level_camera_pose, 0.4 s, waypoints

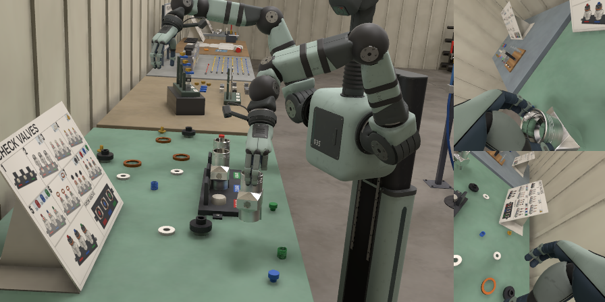R -179 229 1641, 0 100 1, -52 0 -85, 60, tips 13 3 105, 20 76 106, 5 75 106, -8 34 55. L 77 392 1104, 1 100 0, 8 0 100, 42, tips 13 -9 104, 20 -63 105, 5 -64 105, -8 -36 47. Base. Camera 547, 2 29 96, 100 -5 0
R455557660500600501448500415060t500500500i500500500m500500500r500500500 L519598526501600500508500600042t500500500i500500500m500500500r500500500 B500500500

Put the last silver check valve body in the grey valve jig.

Rr500500499 L521597530501600500492500600028t501481497i499509498m500510497
